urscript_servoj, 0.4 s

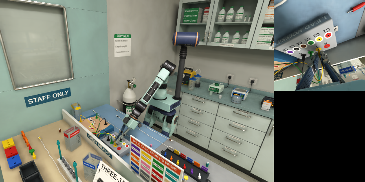R joints -47 49 -36 106 -5 -2 46, 667 115 930, 65 -14 -75, 21 98 0, 10. Torso joints 400. Base. Camera 1200 776 1621, -68 -64 -36, -69 72 3
servoj([-0.8119, 0.8522, -0.6288, 1.8464, -0.0825, -0.0366, 0.8042])
rq_move(237)
set_torso([0.400])
set_base([0.000, 0.000, 0.0000])

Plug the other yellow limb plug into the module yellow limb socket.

servoj([-0.7975, 0.9038, -0.6133, 1.8272, -0.0705, -0.0602, 0.8129])
rq_move(255)
